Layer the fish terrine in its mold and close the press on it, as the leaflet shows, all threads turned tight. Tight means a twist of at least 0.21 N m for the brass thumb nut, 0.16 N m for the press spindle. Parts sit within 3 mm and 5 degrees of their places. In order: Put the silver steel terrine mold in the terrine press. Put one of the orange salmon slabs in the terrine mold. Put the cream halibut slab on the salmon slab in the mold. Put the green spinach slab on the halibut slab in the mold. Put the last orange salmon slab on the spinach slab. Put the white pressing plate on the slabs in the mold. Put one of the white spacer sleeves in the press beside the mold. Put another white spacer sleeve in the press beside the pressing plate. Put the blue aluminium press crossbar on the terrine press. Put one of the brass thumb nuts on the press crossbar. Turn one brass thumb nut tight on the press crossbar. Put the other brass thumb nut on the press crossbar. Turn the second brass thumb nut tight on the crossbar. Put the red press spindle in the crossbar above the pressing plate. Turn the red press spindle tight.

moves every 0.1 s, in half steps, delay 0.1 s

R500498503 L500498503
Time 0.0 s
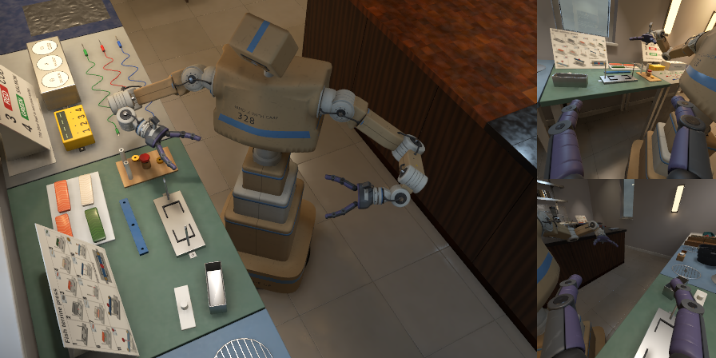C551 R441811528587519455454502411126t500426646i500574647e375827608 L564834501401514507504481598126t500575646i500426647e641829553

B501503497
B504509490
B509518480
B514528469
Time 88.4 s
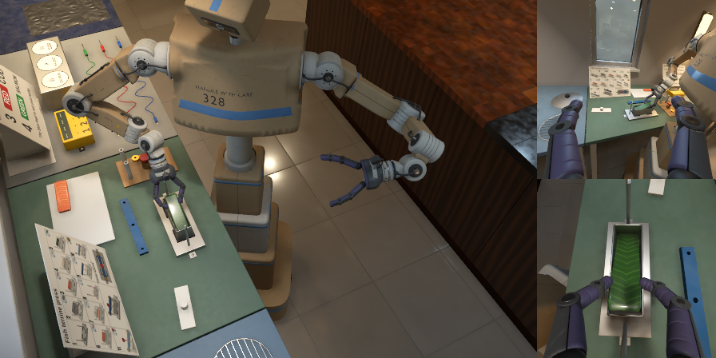C551 R427858509527584452410504456037t500472646i500526646e354778556 L554770468401514490487481597126t500575646i500426647e619767530

hold
hold
hold
Rt500509498i500486496
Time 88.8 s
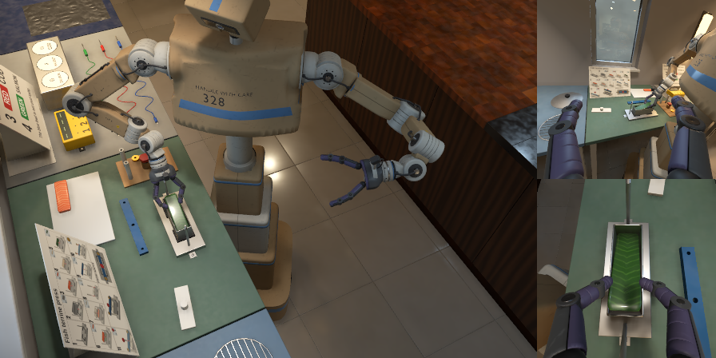C551 R427858509527584452410504456037t500472646i500526646e354778556 L554770468401514490487481597126t500575646i500426647e619767530

Rt500500501i500499500
Rt500498500i500502500
Rt500497499i500504500
Rt500493499i500508500
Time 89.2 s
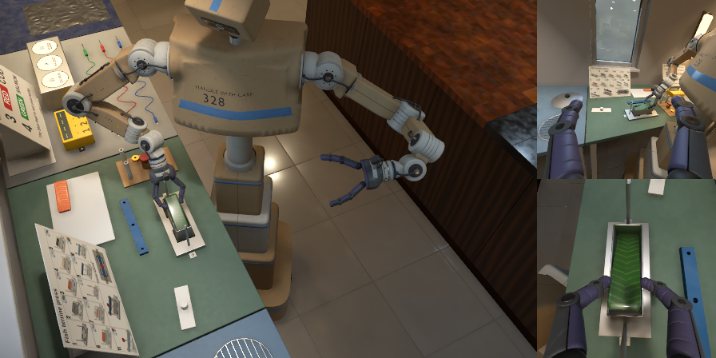C551 R427858509527584452410504456041t500470647i500528646e354778556 L554770468401514490487481597126t500575646i500426647e619767530

Rt500494500
hold
hold
hold
hold
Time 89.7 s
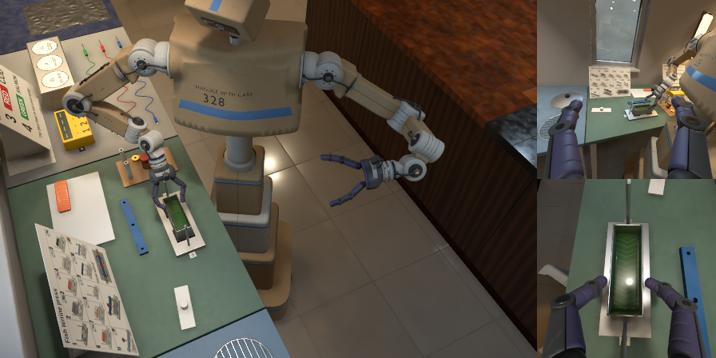C551 R427858509527584452410504456055t500464646i500535646e354778556 L554770468401514490487481597126t500575646i500426647e619767530

R498480506
R494458510500498500500
R488428514500490500500
R480412514502476501500
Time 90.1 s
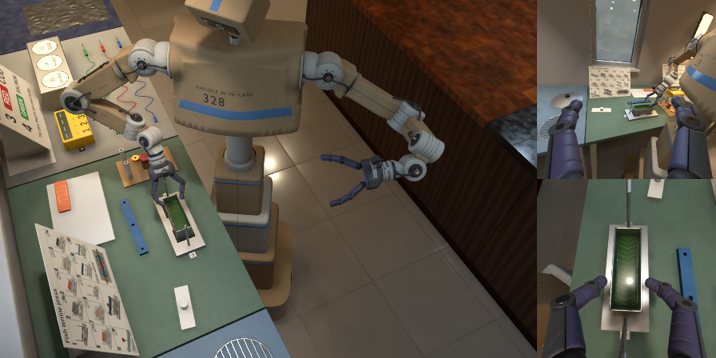C551 R426852510527584452411504455055t500464646i500535646e353776556 L554770468401514490487481597126t500575646i500426647e619767530

R463418513503454503500
R443440514505436504500
R422464520508424507500
R407482523508418509500
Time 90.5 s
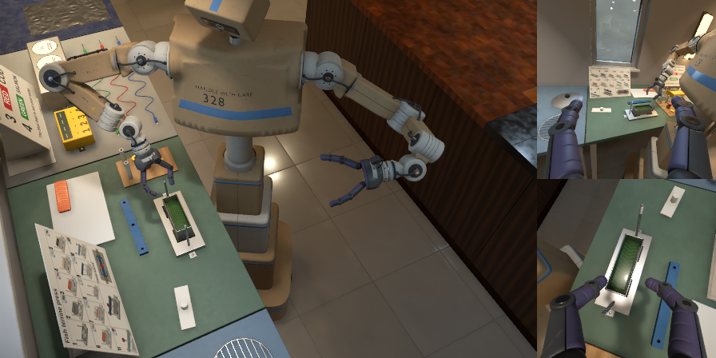C551 R418838512539585464431502428055t500463646i500535646e344754556 L554770468401514490487481597126t500575646i500426647e619767530

R395494524508416509500
R394502522507416511500
R392508521505414510500
R392514521502412510500
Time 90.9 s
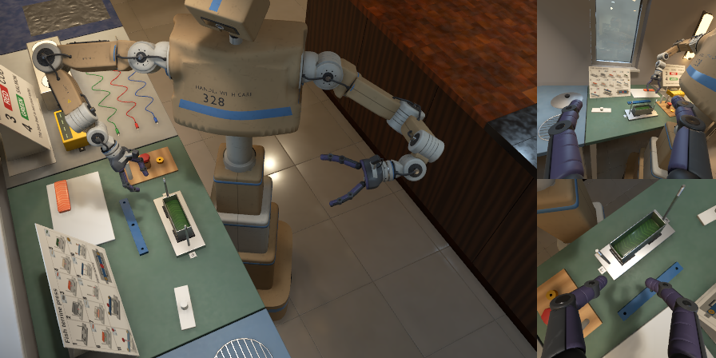C551 R398837517545589493483501402055t500463646i500535646e342742560 L554770468401514490487481597126t500575646i500426647e619767530

R394520522501416508500
R390526524499414510500
R390530524497414510500
R388532526497412510500
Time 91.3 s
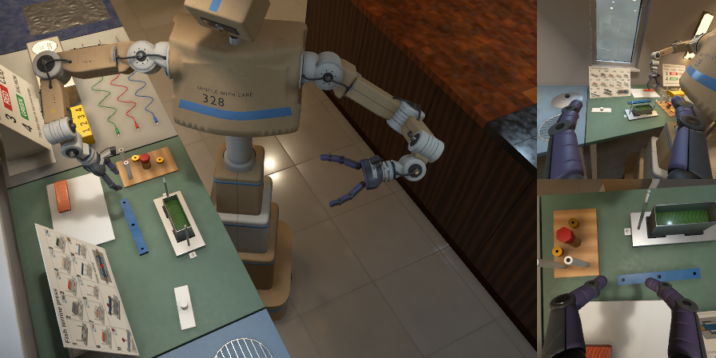C551 R375842522536592517541501409055t500463646i500535646e342746555 L554770468402514490487481597126t500575646i500426647e619767530

R391534525495414509500e508520462
R390538527493414508500
R386540526491414508500
R385544530492414506500
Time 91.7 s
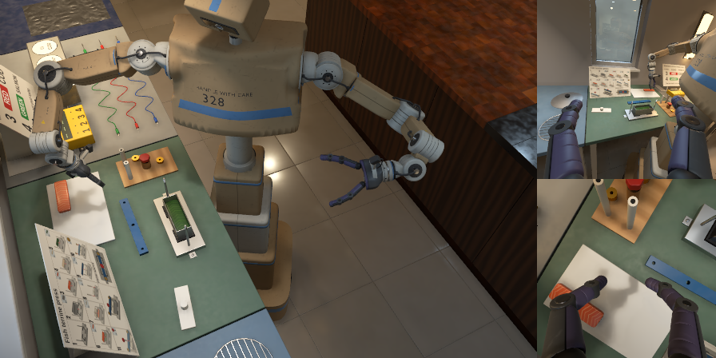C551 R352850527518594529585499448055t500463646i500535646e344750548 L554770468402514490487481597126t500575646i500426647e619767530

R385546530490414505500
R387546530489414504500
R393546527490420502500
R407542523493430502500
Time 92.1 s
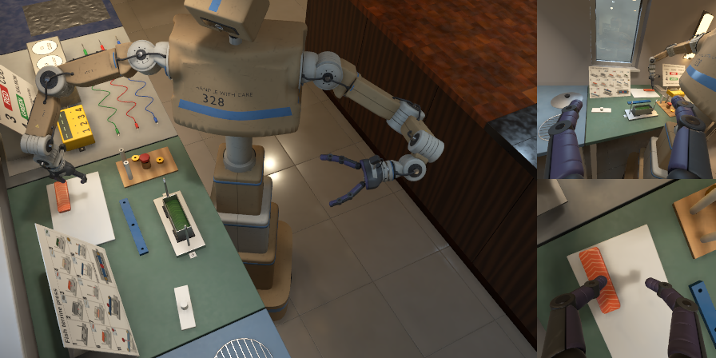C551 R329859532500596527600499504055t500463646i500535646e344753547 L554770468401514490487481597126t500575646i500426647e619767530

R428536520493450502500
R451526514496472502500
R474516509497488503500
R490506502
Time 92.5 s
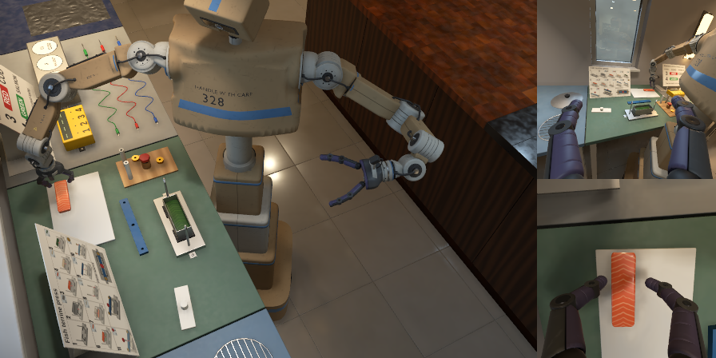C551 R315866535493597523594499534055t500463646i500535646e346757546 L554770468402514490487481597126t500575646i500426647e619767530

R497498503499498502500
hold
hold
R502510501
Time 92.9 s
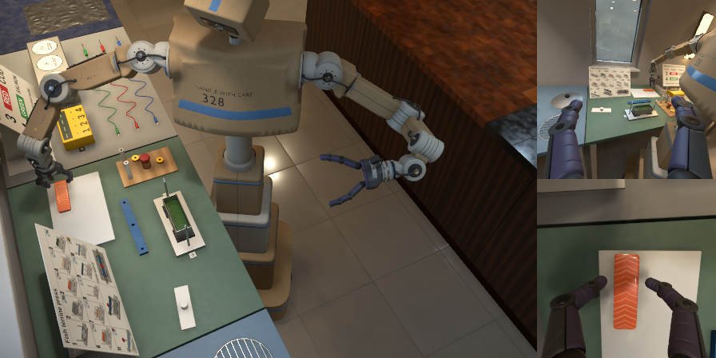C551 R314867536492597523594500535055t500463646i500535646e346758546 L554770468401514490487481597126t500575646i500426647e619767530

R500524503
R499532504500498500500
R499532504
R500528506
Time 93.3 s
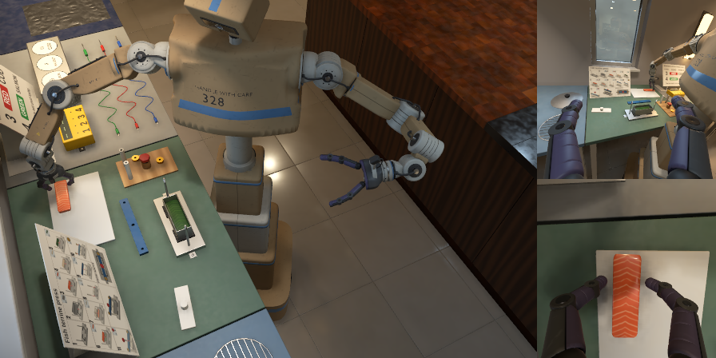C551 R314872536492597523593499536055t500463646i500535646e348762544 L554770468402514490487481597126t500575646i500426647e619767530

R500522506
hold
R502504501i500500501
hold
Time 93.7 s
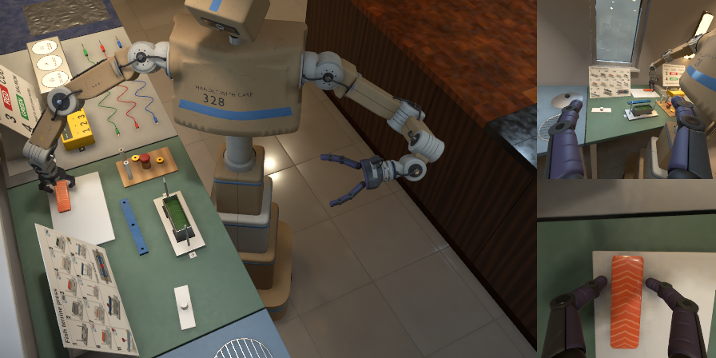C551 R314875536491597523593500536055t500464646i500536646e350766542 L554770468401514490487481597126t500575646i500426647e619767530

hold
Rt500506500i500495501
Rt500505500i500493500
Rt500517497i500476495
Rt500527492i500460486
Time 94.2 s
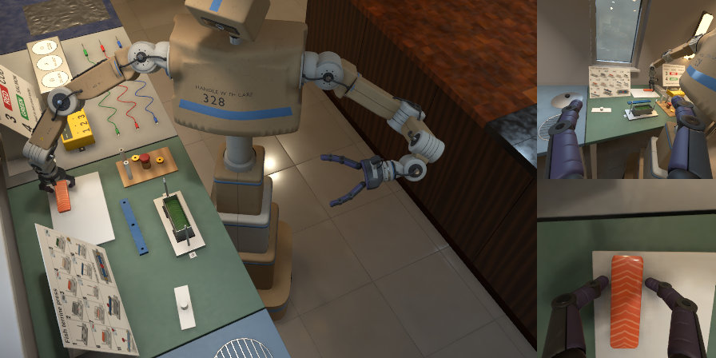C551 R314875536492597523593500536052t500466646i500535646e350767542 L554770468401514490487481597126t500575646i500426647e619767530

Rt500528490i500461483
R503502503t500530489i500462483
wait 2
R503502503500500500500t500527490i500464484
hold
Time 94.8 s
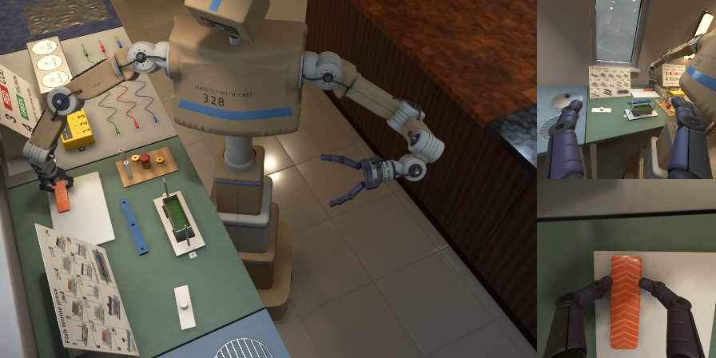C551 R314876536491597522593500536036t500472645i500525645e350767542 L554770468401514490487481597126t500575646i500426647e619767530

Rt500526490i500465485
hold
R503500503t500526491i500466486
R503486503
R503472503
R500462503t500524491
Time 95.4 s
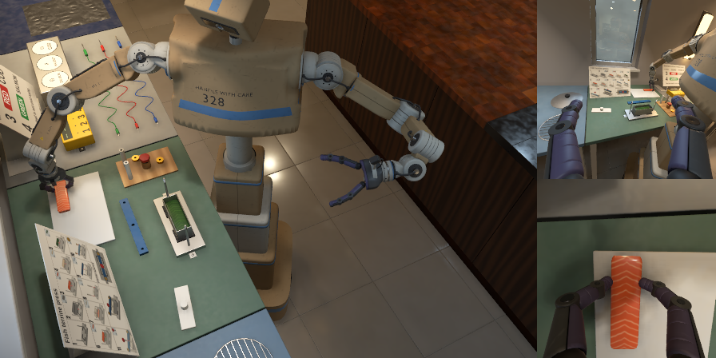C551 R314875536491597523593500536036t500473645i500526646e350766543 L554770468401514490487481597126t500575646i500426647e619767530

R502462501t500518495i500472490
R503474503t500516495i500475491
Rt500517495i500473490
Rt500519494i500471489
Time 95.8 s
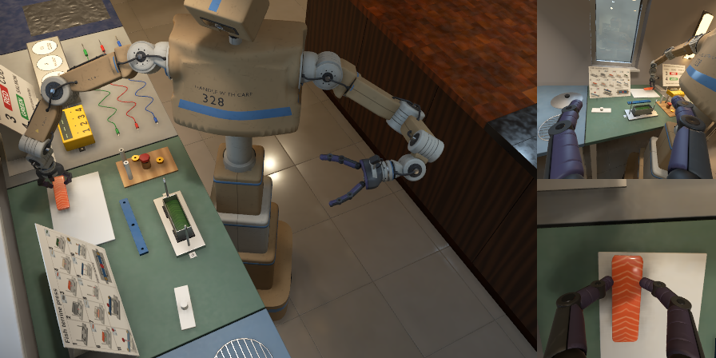C551 R314869536491597522593501536037t500473645i500527646e346759546 L554770468401514490487481597126t500575646i500426647e619767530

hold
R502496501500498500500t500518494i500472489
R506492500500490500500i500473490
R514486499500478500500
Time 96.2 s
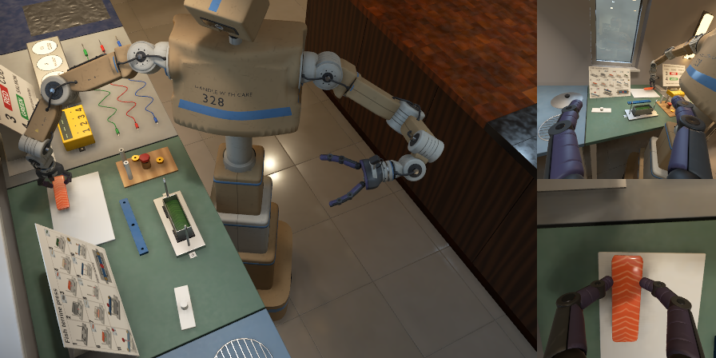C551 R314869536491597523593500536037t500473645i500526646e346759546 L554770468402514490487481597126t500575646i500426647e619767530

R529474494499460502500
R549464486500442503500
R571452479500428503500
R587446475500422503500
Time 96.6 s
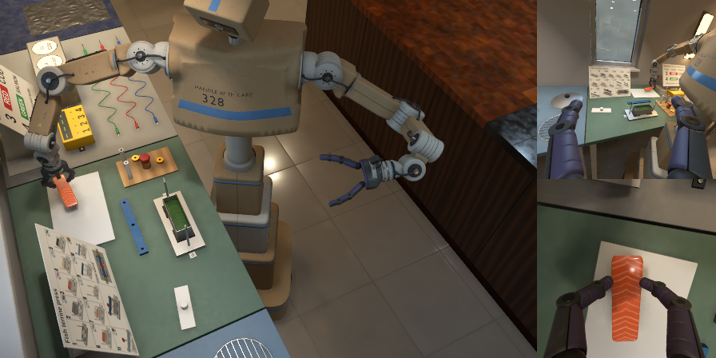C551 R318865535486597520584501555037t500473645i500527646e344753551 L554770468401514490487481597126t500575646i500426647e619767530

R600440470499416502500
R604444468499418502500
R607444468499418502500
R610446468497416500500
